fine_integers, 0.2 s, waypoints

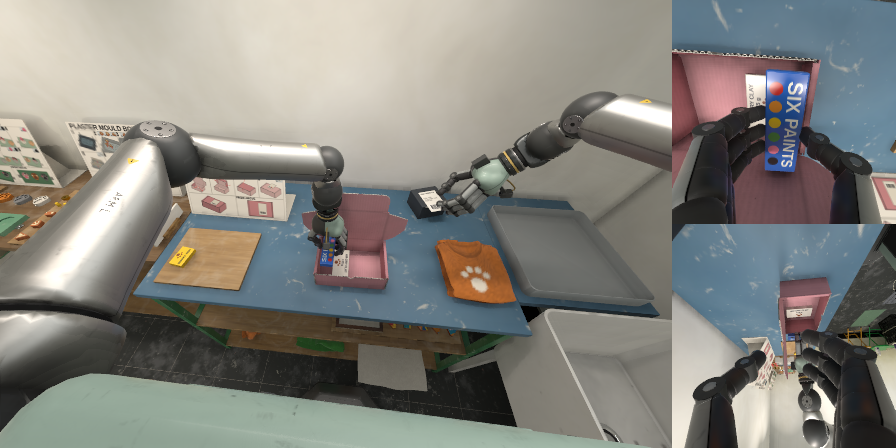R 619 -240 1115, 0 64 -77, -100 -1 -1, 42, tips 0 -30 145, 23 29 146, 0 29 146, -23 29 147. L 553 76 941, 0 1 -100, -1 100 1, 35, tips 0 25 144, 23 -27 146, 0 -27 146, -23 -27 146. Base. Head 6 49. Camera 134 7 1538, 65 7 -76, 10 -99 0
61897,-24049,111493,-18255,18024,6547,4156,0,-3033,14486,2303,2855,14643,0,2893,14649,-2303,2922,14678,55276,7610,94140,-124,31379,198,3500,0,2544,14376,2303,-2724,14621,0,-2726,14612,-2303,-2716,14632,0,0,0,1044,8542

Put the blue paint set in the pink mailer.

61889,-24083,111485,-18261,18020,6531,4188,0,-3026,14477,2303,2883,14649,0,2927,14668,-2303,2927,14681,55450,2204,93842,-108,31354,153,2035,0,1115,13928,2303,-1928,14469,0,-1936,14458,-2303,-1943,14445,0,0,-1,1070,8541
